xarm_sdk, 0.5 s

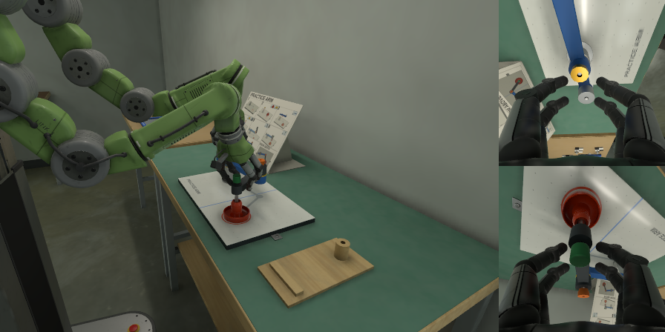R 530 -95 120, 29 25 -92, -66 75 0, 42, tips 18 -29 147, 18 29 147, -18 29 146, -18 -29 147. L 549 147 141, -4 20 -98, -99 -11 2, 42, tips 18 29 146, 18 -29 147, -18 -29 147, -18 29 147. Base. Camera 311 -795 461, 30 88 -38, 95 -31 2
right.set_servo_cartesian([529.8, -94.5, 120.1, 179.8, 22.4, -139.0])
right.set_gripper_position(284)
right.move_thumb(18.4, -29.0, 146.8)
right.move_index(18.4, 29.1, 147.0)
right.move_middle(-18.4, 29.5, 146.4)
right.move_ring(-18.4, -28.8, 146.7)
left.set_servo_cartesian([548.9, 147.2, 140.8, 178.8, 11.5, -83.7])
left.set_gripper_position(280)
left.move_thumb(18.4, 28.9, 146.4)
left.move_index(18.4, -28.8, 146.5)
left.move_middle(-18.4, -29.0, 146.6)
left.move_ring(-18.4, 28.9, 146.7)
base.move(0.0, 0.0, 0.0)

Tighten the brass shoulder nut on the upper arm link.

right.set_servo_cartesian([528.3, -94.2, 119.5, 179.7, 22.4, -139.2])
right.set_gripper_position(58)
right.move_thumb(18.4, -18.8, 146.5)
right.move_index(18.4, 18.8, 146.9)
right.move_middle(-18.4, 14.1, 146.5)
right.move_ring(-18.4, -12.0, 146.8)
left.set_servo_cartesian([551.7, 144.4, 121.0, 179.9, 11.3, -80.5])
left.move_index(18.4, -28.8, 146.4)
left.move_middle(-18.4, -28.7, 146.5)
left.move_ring(-18.4, 28.6, 146.6)
base.move(0.1, 0.0, 0.0)
